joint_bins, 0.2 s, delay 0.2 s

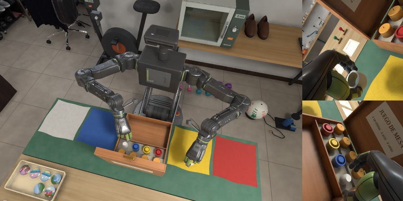R joints 99 40 -84 108 77 -66 28, 503 -71 883, 10 -4 -99, 74 67 4, 52, tips 15 13 124, 24 80 125, 7 80 125, -10 40 66, -21 39 60. L joints 94 68 -80 107 74 -63 16, 535 310 883, 18 11 -98, -91 39 -12, 36, tips 15 -20 124, 24 -70 125, 6 -72 125, -10 -43 56, -22 -42 51. Torso joints 223. Base. Camera 844 170 1864, -52 -15 -84, -29 96 1

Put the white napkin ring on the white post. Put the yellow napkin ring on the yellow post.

126 151 129 134 133 128 120 139 128 128 128 128 128 128 128 128 128 128 128 128 128 128 128 129 111 130 133 121 121 144 57 128 128 128 128 128 128 128 128 128 128 128 128 128 128 128 127 128 128 128
